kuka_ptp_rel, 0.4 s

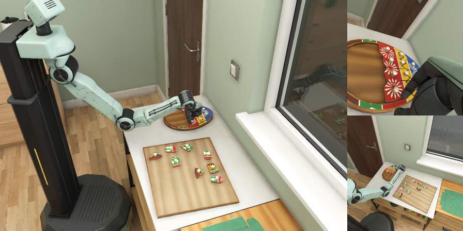R joints -7 35 84 34 -99 -54, 677 195 831, 1 0 -100, 30 95 1, 10, tips 20 36 148, 21 77 150, 8 53 89, -13 48 79. Torso joints 530. Base. Camera 762 -1345 2025, -10 79 -60, 99 11 -2

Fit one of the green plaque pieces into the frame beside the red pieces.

PTP_REL {A1 8.71, A2 -0.86, A3 1.80, A4 3.04, A5 -5.71, A6 -5.96}
GRIP(9.8)
